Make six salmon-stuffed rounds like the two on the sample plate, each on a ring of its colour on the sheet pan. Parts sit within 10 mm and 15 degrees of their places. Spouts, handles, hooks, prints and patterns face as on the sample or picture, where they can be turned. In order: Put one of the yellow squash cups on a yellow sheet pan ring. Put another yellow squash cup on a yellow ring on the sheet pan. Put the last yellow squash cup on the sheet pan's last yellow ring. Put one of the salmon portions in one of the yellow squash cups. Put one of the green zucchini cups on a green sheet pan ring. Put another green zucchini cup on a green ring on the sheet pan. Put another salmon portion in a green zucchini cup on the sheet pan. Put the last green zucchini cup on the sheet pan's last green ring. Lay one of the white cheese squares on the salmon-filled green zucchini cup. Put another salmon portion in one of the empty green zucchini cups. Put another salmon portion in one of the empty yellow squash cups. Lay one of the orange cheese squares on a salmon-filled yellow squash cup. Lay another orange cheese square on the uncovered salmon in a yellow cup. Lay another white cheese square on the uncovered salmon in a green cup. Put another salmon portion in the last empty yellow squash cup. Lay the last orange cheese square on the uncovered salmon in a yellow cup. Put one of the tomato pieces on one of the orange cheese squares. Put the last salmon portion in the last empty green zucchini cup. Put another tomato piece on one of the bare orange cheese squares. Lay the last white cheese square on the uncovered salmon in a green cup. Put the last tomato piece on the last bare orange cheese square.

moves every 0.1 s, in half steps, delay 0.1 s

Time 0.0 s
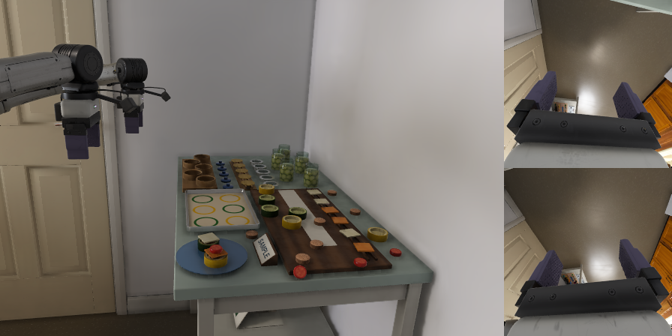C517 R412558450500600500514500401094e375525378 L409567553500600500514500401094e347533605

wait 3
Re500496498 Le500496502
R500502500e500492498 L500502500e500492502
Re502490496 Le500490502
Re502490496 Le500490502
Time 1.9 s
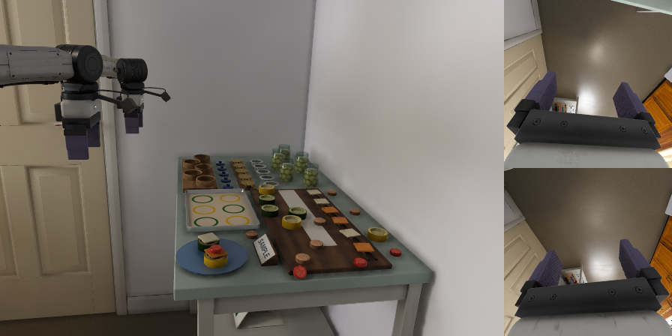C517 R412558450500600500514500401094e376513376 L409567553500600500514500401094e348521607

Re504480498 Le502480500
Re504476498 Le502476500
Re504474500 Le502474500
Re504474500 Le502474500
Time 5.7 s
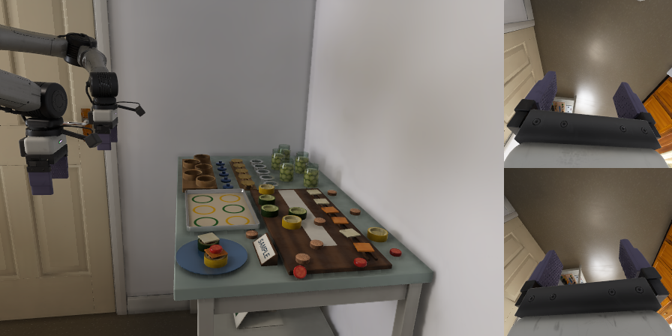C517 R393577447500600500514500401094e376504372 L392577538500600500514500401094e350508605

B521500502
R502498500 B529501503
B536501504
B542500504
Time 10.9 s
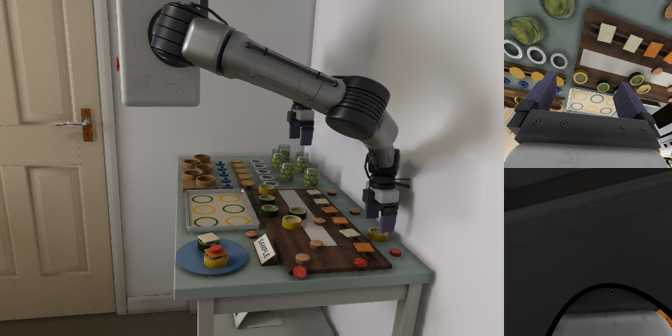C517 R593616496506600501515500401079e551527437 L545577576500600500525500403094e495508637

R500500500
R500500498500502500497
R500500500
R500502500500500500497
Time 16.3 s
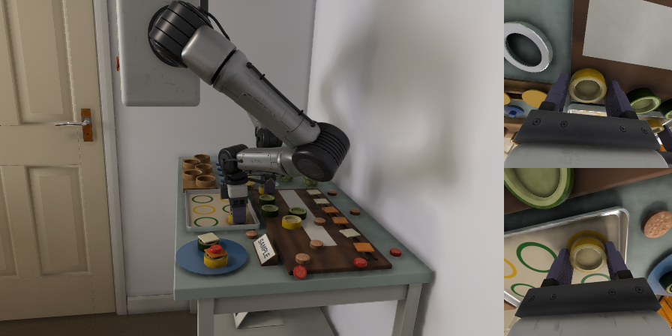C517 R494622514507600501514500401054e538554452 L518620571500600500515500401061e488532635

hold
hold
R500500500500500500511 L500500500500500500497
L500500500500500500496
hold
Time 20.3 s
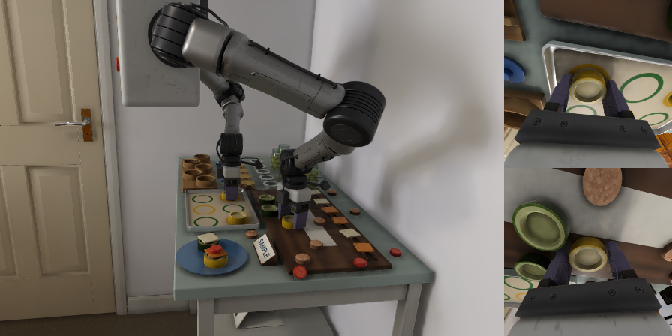C517 R533620504500600500551500414061e550530437 L486623559500600500515500401053e480544634

R500500500500500500496
L500500500
R500500500500500500497
hold
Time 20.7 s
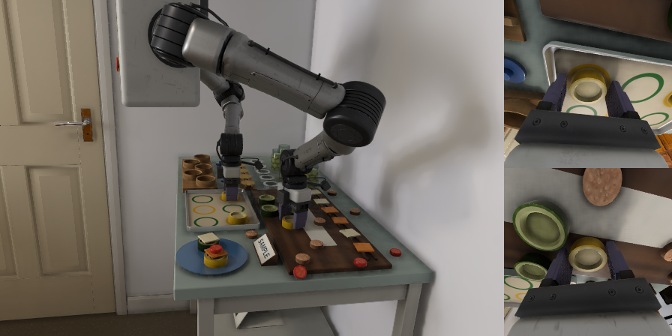C517 R533620504500600500551500414055e550530437 L486623560500600500515500401065e480544634

hold
R500494500 L500492500
R500484500 L500478500
R496470504 L508462503
R487460507 L521450506
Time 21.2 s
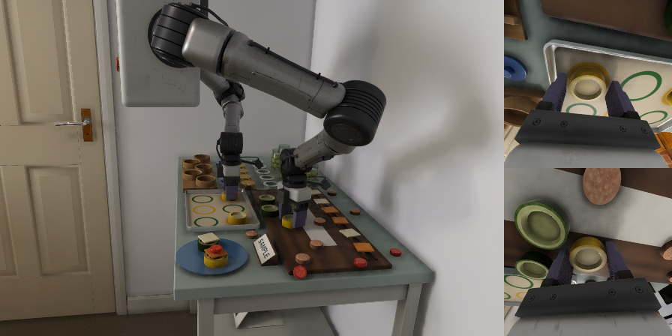C517 R533619504500600500551500414054e550530437 L486621559500600500515500401065e480543635

R468458515 L545448511500500500497
R449464523500502500500 L573456516500500500496
R434476531 L592472520
R426486532 L602484521
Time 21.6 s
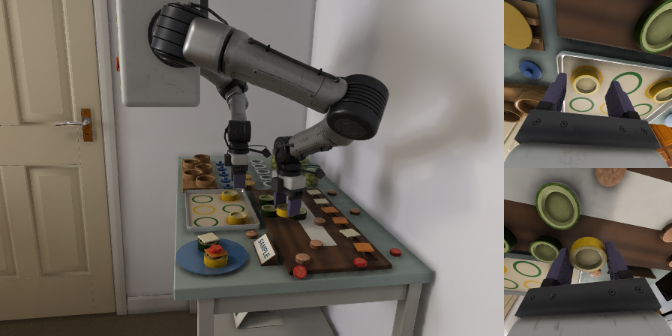C517 R527611507500600500551500414054e551527438 L494612562500600500515500401065e483536637

R422492534 L606494523500500500497e535464490
R422496534500502500500 L606498523
R424500534 L606498523500500500497
R422502534500502502500 L606500523
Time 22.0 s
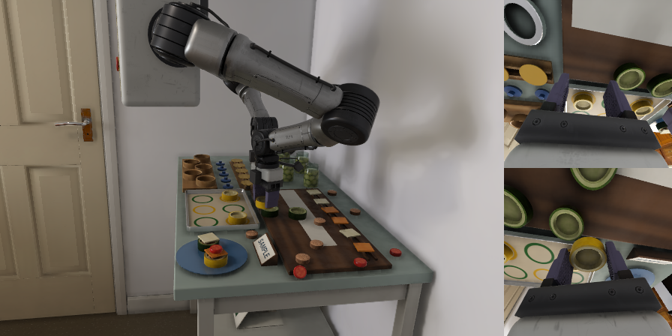C517 R511609514500600500550500414054e550533448 L516609566500600500515500401058e490528636

R422500534 L606500521500500498497
R422498534500502500500 L606500523
R422500534 L606498523500500500497
R424500534 L604500523
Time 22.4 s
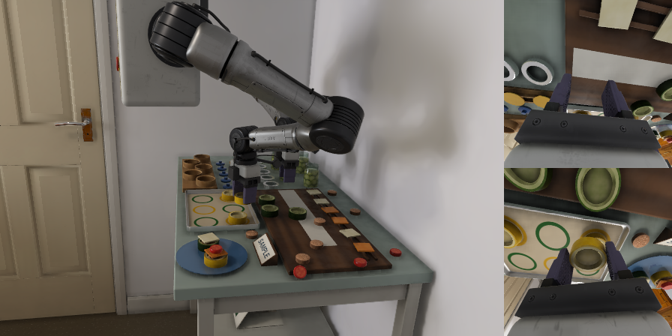C517 R496609520500600500549500413054e546541460 L538609571500600500515500401052e497526631

R424502534 L604500523500500498497
R422504532500502500500 L606502523500500498500
R424508532 L604506523
R428514531 L598516520
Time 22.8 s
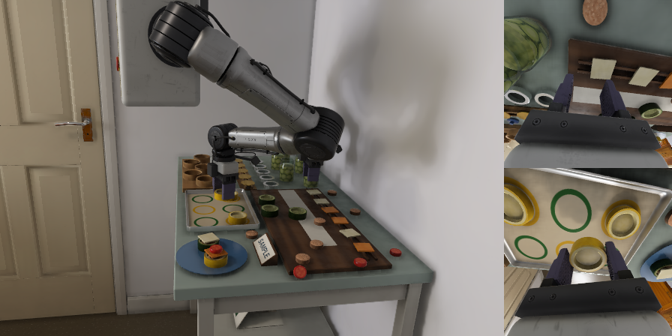C517 R480610527500600500548500412054e539549473 L559610576500600499515499401046e504526623

R443522526 L581526517
R460528516 L553536512
R479524508 L528534505
R492514503 L510518501
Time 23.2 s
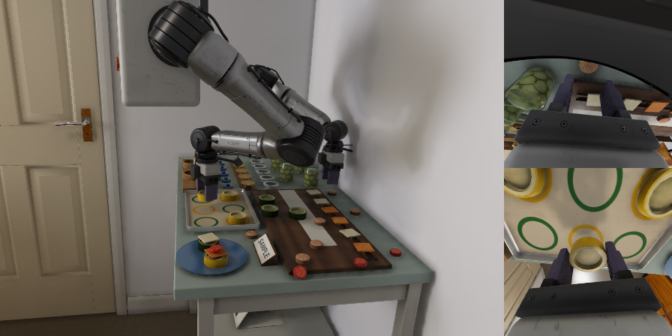C517 R468614533500600500548500412054e531556482 L576614579500600499515499401046e510530611

hold
L500500502
hold
R500506498500502500500 L500510500500500500497
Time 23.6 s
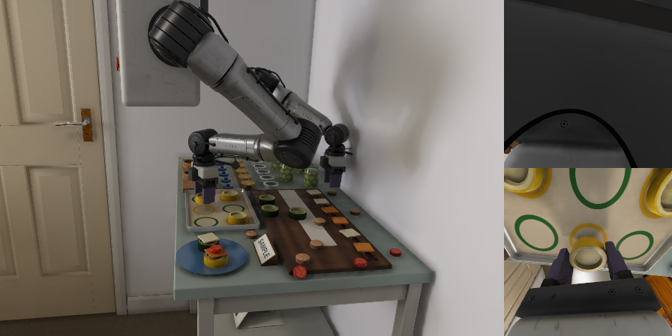C517 R467616533500600500548500412054e530557483 L577616580500600499514499401046e511532608

R500520500 L500522502
R500530500 L500532502
R500530500 L498530500
R500524500 L498524500500500500497
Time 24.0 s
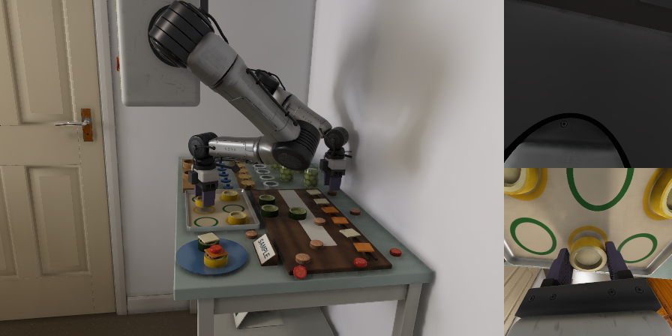C517 R467619533500600500547500412054e529558482 L577620580500600499515499401043e511534607

R500516500 L500516500
R500510500 L502510500502500500497
hold
hold
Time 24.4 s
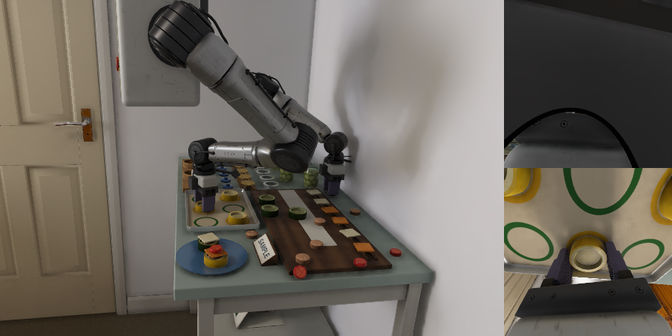C517 R467623533500600500547500412054e528559482 L577624580500600500515500401037e511536604

hold
R500500500500500500511 L500500500500500500497
L500500500500500500496
hold
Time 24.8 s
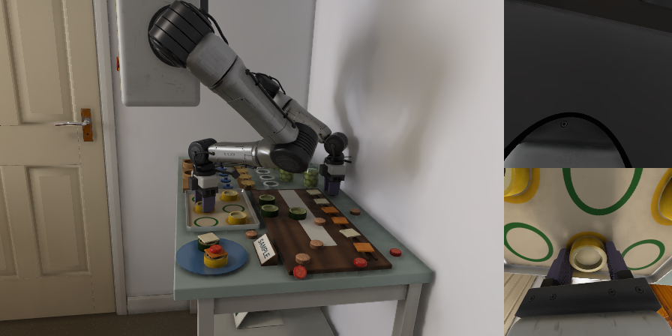C517 R467623533500600500547500412054e528559482 L577624580500600500515500401034e511537604

hold
L500500500498500500497
L500500500498500500496
R500494500 L500492500500500500500
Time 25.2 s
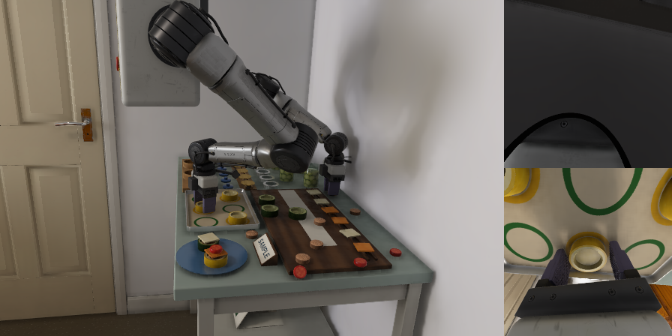C517 R467623533500600500547500412065e528559482 L577624580500600500514500401032e511537604

R500486500 L498478500
R502476500 L494460499
R504468500500504500500 L482446498500500500496
R512460497500508500500 L461444492500500500509
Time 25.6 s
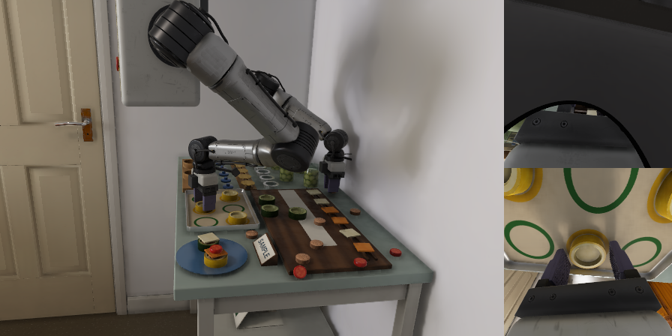C517 R467620533500600500547500412065e529558482 L577620580500600500515500401031e511534607

R529458495500510500500 L431454485
R543464492500510500500 L410470480500500500497
R551472489500510502500 L398482479500500500509
R558482488500510500500 L394492477500500502509
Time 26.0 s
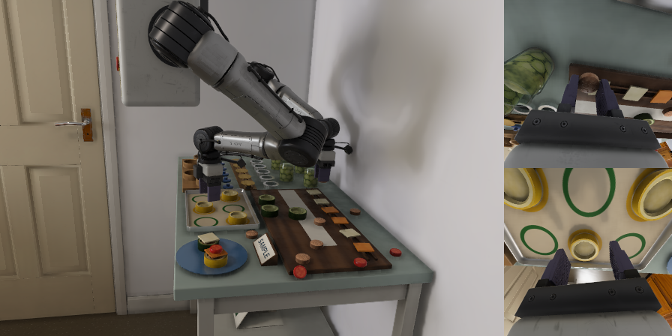C517 R472612532500600500542500409065e533554480 L564610577501600500514500401031e506527620

R562488488500510500500 L392498475
R562494488500512500500 L392502475e468496537
R564496489500512500500 L392502477500500500497
R564498489500510500500 L394502477500500500509
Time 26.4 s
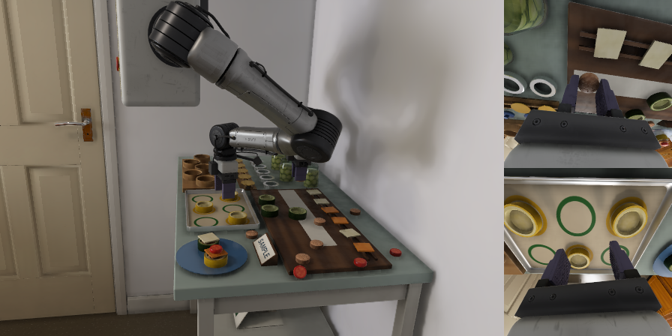C517 R484609530500600500535500406065e540549472 L543609572500600500514500401031e498525630

R564500489498510500500 L394502477500500502509
R564502489500512500500 L394502477
R562502488500512500500 L394500477
R562502486500510500500 L394500477500500500497
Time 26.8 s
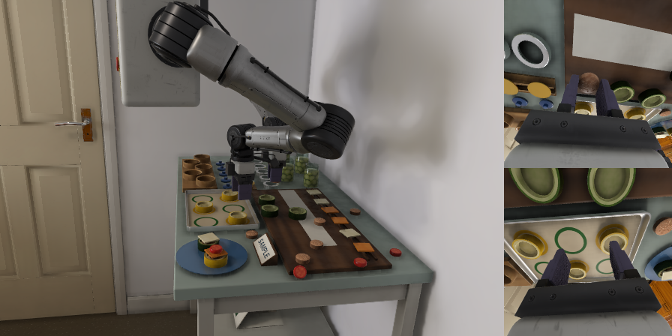C517 R497609528500600500527500404065e544544463 L521609567500600500514500401031e492527635

R562502488500510500500 L394502477498500500496
R562504488500510498500 L396504477500500500509
R559508490500510498500 L400504477500500502509
R551514489500510500500 L412510481
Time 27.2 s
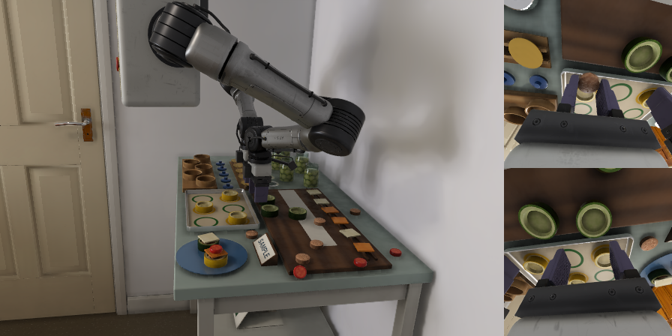C517 R510610525500600500520500402065e547540456 L499610563501600500514500401031e485533637

R537516492500508500500 L433516487500500500497
R521514496 L459516492
R508508499500502500500 L481508494
L496502500500500502509
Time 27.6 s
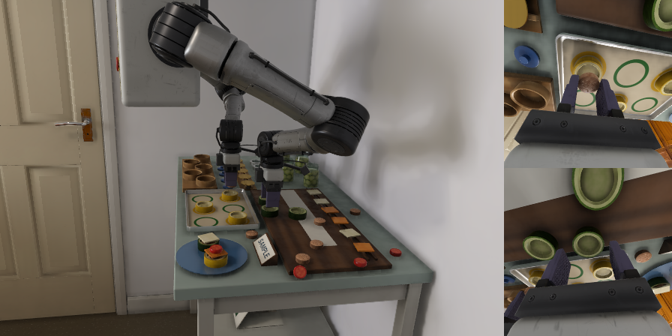C517 R518613523500600500515500401065e547540452 L485612559500600500515500401032e481539637

R500500500 L502500500500500500497
L502500500500500500500
L500500500500500500496
L500500500500500500509
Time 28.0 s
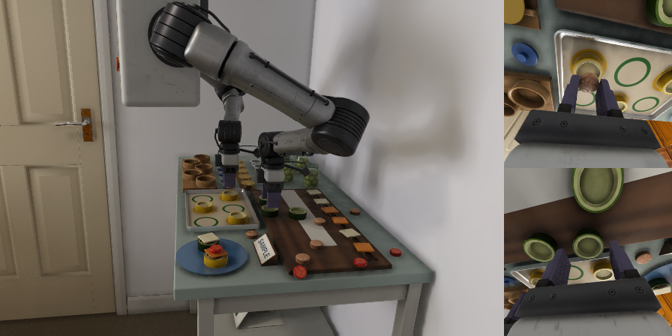C517 R518613523500600500514500401065e547540452 L484612559500600500515500401031e481540636

L500500500500500500509
hold
L500500500500500500497
hold
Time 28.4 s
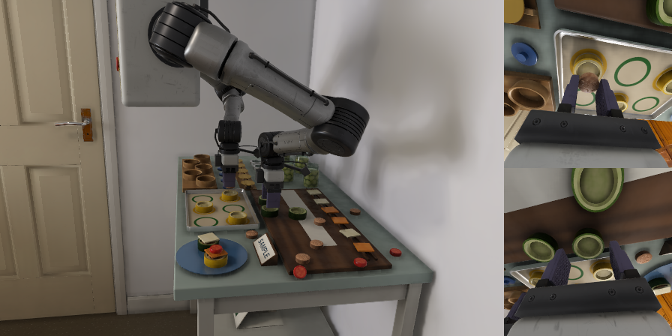C517 R518613523500600500514500401065e547540452 L484612559500600500515500401031e481540636

hold
R500514500500500500497 L500514502500500500509
R500528500 L502528502e503506494
R498534500 L500532500500500500497
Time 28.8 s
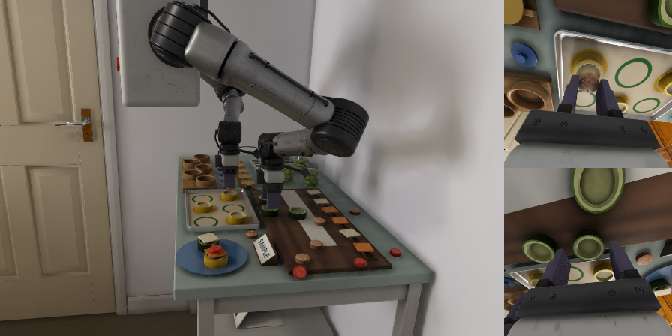C517 R518615524500600500514500401065e547540452 L485614560500600500515500401030e481540636

R500528498500500500497 L500526500
R502520500 L500520500
R500514500 L500514500500500500509
hold
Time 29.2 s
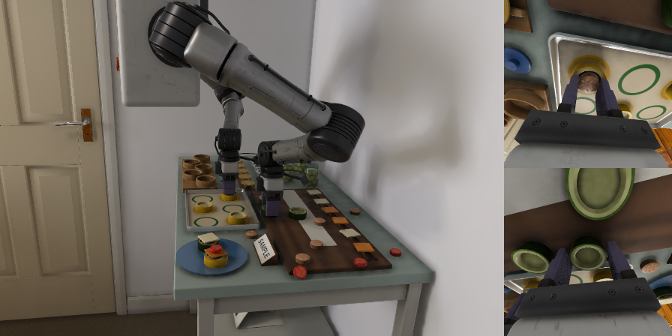C517 R518620523500600500514500401060e545543453 L485619559500600500515500401030e481542635

L500502500
hold
R502500500500500500497 L502500500500500500512
R500500500500500500496
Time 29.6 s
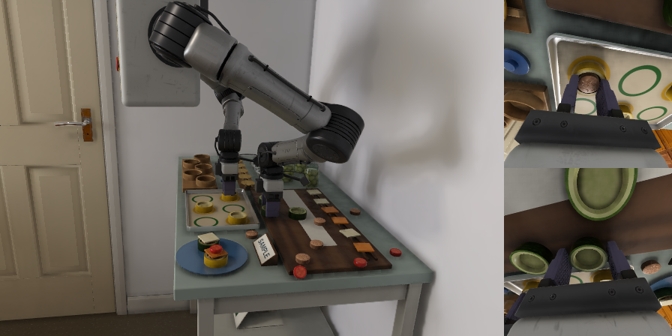C517 R518621523500600500514500401060e545544453 L484620559500600500515500401036e481542635

R500500500
hold
R500500500500500500497
hold
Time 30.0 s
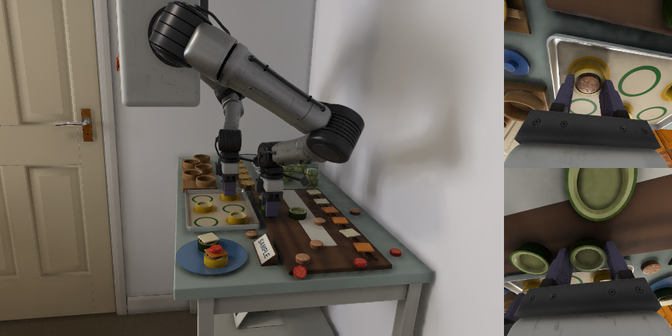C517 R518621523500600500514500401055e545544453 L485620559500600500515500401043e481542635

R500492500 L500494500
R500480500 L498484500
R492464495 L504472498
R477456488 L513462495
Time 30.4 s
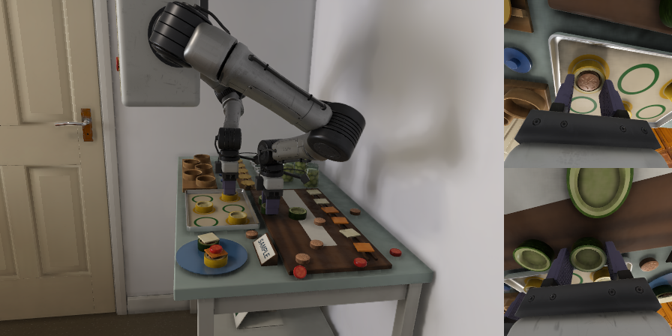C517 R518618523500600500514500401054e546543453 L484618559500600500515500401043e481542635

R452456477 L528460487500500500524
R429468468 L544468479
R411480463 L561478472
R403490464 L568488469
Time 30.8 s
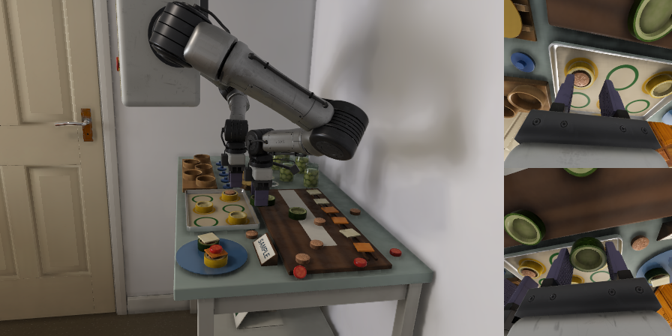C517 R507610518500600500514500401054e546541450 L491611556500600500515500401043e485538634

R399496469 L572494469
R396502475 L570500467
R398508479 L570502469
R403514486 L566506469
